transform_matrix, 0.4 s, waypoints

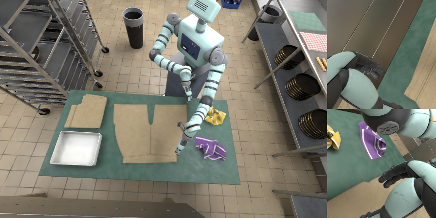R 311 251 193, -1 0 -100, 41 91 0, 60, tips 13 3 105, 18 76 105, 3 76 105. L 615 488 191, -1 0 -100, -92 -40 1, 59, tips 13 -4 105, 18 -75 106, 3 -76 105. Base. Camera 858 521 1147, -32 -29 -90, -76 65 7
right matrix: -0.910 0.415 -0.008 0.311 0.415 0.910 0.001 0.251 0.008 -0.003 -1.000 0.193; gripper: 0.060; thumb: 0.013 0.003 0.105; index: 0.018 0.076 0.105; middle: 0.003 0.076 0.105
left matrix: 0.400 -0.917 -0.006 0.615 -0.917 -0.400 -0.001 0.488 -0.001 0.006 -1.000 0.191; gripper: 0.059; thumb: 0.013 -0.004 0.105; index: 0.018 -0.075 0.106; middle: 0.003 -0.076 0.105
base: 0.000 0.000 0.000

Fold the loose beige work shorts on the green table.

right matrix: -0.910 0.415 -0.008 0.311 0.415 0.910 0.000 0.251 0.007 -0.003 -1.000 0.093; gripper: 0.061; index: 0.018 0.076 0.106; middle: 0.003 0.075 0.105
left matrix: 0.399 -0.917 -0.015 0.614 -0.917 -0.399 -0.002 0.488 -0.004 0.014 -1.000 0.089; thumb: 0.013 -0.003 0.105; middle: 0.003 -0.075 0.105
